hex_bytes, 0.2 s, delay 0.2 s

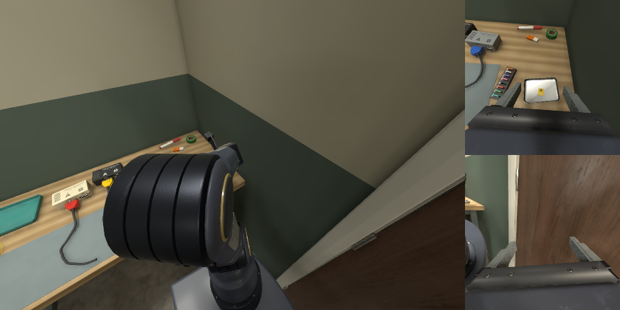R 364 546 -212, 30 7 95, 93 -26 -28, 110. L -97 475 460, -39 70 60, 84 0 55, 86. Camera 610, 0 69 72, 100 0 0

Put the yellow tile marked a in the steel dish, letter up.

done
